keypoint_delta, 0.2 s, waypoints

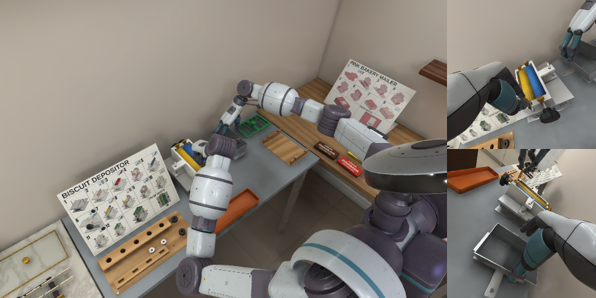R 70 1093 1146, -4 100 5, -75 1 -66, 114, tips 21 -9 153, 34 125 155, 9 125 155. L -50 1005 855, -4 100 3, 71 5 -71, 0, tips 22 -46 153, 25 -69 155, 9 -56 79. Base. Camera 2052, 3 73 68, 100 -4 0

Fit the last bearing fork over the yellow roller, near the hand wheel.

R500500500496500497503499503t500501501i500500500m500500500 L493508504508499496508500496t502492498i502508497m500500500 B500500500
